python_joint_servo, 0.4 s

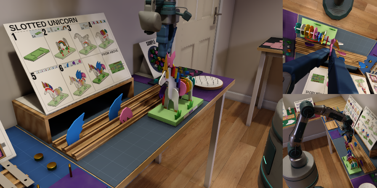R joints 11 23 106 1 50 -2, 539 -96 254, 1 2 -100, 18 98 2, 3. Torso joints 209. Base. Camera 245 666 471, 40 -82 -41, -90 -45 0
arm.servo_j([0.196, 0.408, 1.844, 0.026, 0.881, -0.036])
arm.gripper.move(0.003)
torso.move(0.209)
base.move(0.000, 0.000, 0.000)

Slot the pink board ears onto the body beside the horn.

arm.servo_j([0.191, 0.409, 1.844, 0.026, 0.880, -0.032])
arm.gripper.move(0.000)
